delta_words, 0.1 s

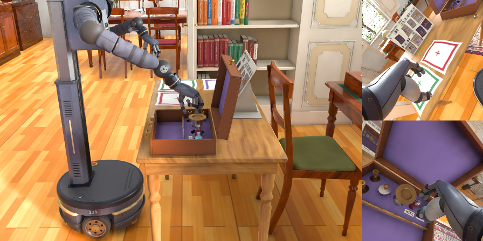R 33 589 1513, 6 100 1, 100 -6 -4, 34, tips 15 22 124, 24 71 126, 6 71 125, -10 40 66, -22 39 59. L -193 536 2300, 0 100 0, -87 0 50, 52, tips 15 -13 125, 23 -81 126, 6 -80 125, -10 -40 66, -22 -39 59. Base. Camera 742, -1 39 92, 100 2 0

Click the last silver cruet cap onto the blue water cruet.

R left 30 up 3 away 22 ccw 7 tipleft 2 open 1t500500500i500500500r500500500l500500500 L right 0t500500500m500500500r500500500l500500500 B500500500
